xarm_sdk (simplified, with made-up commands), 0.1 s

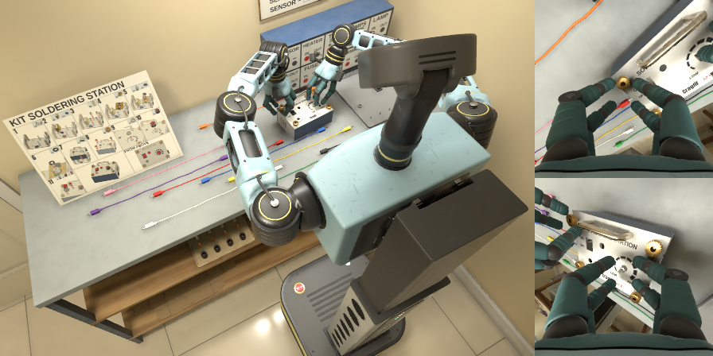R 530 -140 93, -14 48 -87, 25 -83 -50, 22, tips 19 -19 131, 19 19 131, -19 19 131, -19 -19 131. L 549 -13 92, -5 -6 -100, -61 -79 8, 21, tips 19 18 131, 19 -19 131, -19 -18 131, -19 18 131. Base. Camera -211 353 963, 51 -20 -84, -43 -90 -5
right.set_servo_cartesian([529.8, -140.5, 93.1, -150.0, -0.2, 16.6])
right.set_gripper_position(170)
right.move_thumb(18.5, -19.3, 131.4)
right.move_index(18.6, 19.3, 131.2)
right.move_middle(-18.6, 19.4, 131.0)
right.move_ring(-18.6, -19.3, 131.2)
left.set_servo_cartesian([549.0, -13.2, 91.9, 175.6, 0.5, -37.7])
left.set_gripper_position(163)
left.move_thumb(18.7, 18.5, 130.8)
left.move_index(18.6, -19.2, 130.6)
left.move_middle(-18.6, -18.4, 130.9)
left.move_ring(-18.6, 18.2, 131.2)
base.move(0.0, 0.0, 0.0)

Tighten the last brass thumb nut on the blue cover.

right.set_servo_cartesian([529.3, -140.9, 79.6, -149.8, 0.2, 17.0])
right.set_gripper_position(324)
right.move_index(18.6, 39.6, 135.0)
right.move_middle(-18.6, 47.4, 134.0)
right.move_ring(-18.6, -18.8, 131.3)
left.set_servo_cartesian([546.7, -24.4, 95.4, 173.6, 5.0, 1.7])
left.set_gripper_position(122)
left.move_thumb(18.7, 14.5, 130.8)
left.move_index(18.6, -15.2, 130.6)
left.move_middle(-18.6, -13.4, 130.9)
left.move_ring(-18.6, 13.2, 131.2)
base.move(-0.1, 0.1, 0.0)
